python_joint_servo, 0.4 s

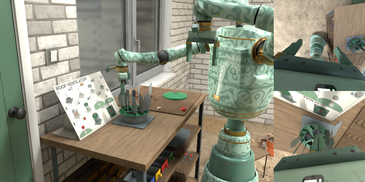R joints 72 23 -50 52 97 -124 -107, 605 -272 172, -1 -1 -100, -18 -98 1, 1. L joints 133 50 -105 102 -106 124 -147, 422 260 433, 0 0 -100, 43 -90 0, 110. Torso joints 407. Base. Camera 1010 1202 621, -30 -91 -28, -95 32 0
right.servo_j([1.251, 0.396, -0.878, 0.909, 1.701, -2.165, -1.873])
right.gripper.move(0.001)
left.servo_j([2.317, 0.874, -1.833, 1.782, -1.857, 2.165, -2.565])
left.gripper.move(0.110)
torso.move(0.407)
base.move(0.000, 0.000, 0.000)

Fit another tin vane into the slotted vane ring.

right.servo_j([1.240, 0.390, -0.879, 0.905, 1.674, -2.137, -1.922])
right.gripper.move(0.000)
